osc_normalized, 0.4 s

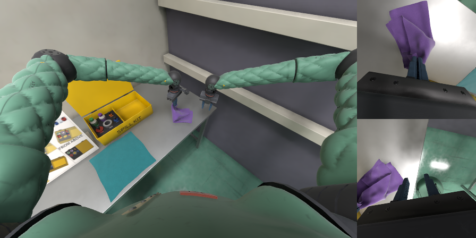R 704 -259 128, 0 0 -100, -45 -89 0, 39. L 755 -39 134, 0 0 -100, -78 62 0, 2. Base. Head -5 52. Camera 142 -10 752, 61 -5 -79, -9 -100 0

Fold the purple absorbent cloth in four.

[0.156, 0.194, -0.021, 0.001, 0.010, -0.351, 0.28, -0.098, 0.176, 0.021, 0.005, -0.002, -0.691, 0.90, 0.000, 0.000, 0.000, 0.000, 0.000]
